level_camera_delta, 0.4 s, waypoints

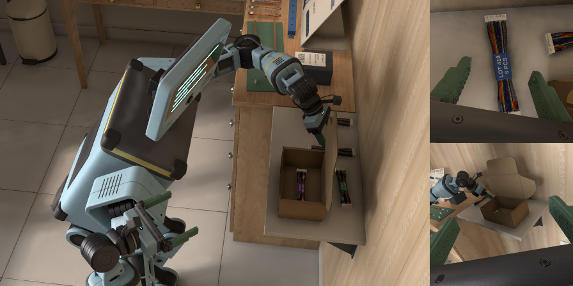R -76 1104 788, 82 7 56, 56 6 -83, 110. L 389 1359 1277, 50 84 -23, -43 1 -90, 71. Base. Camera 1417, 1 74 68, 100 -1 0

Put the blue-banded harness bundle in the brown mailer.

R500500500 L513536494500500500499 B500500500
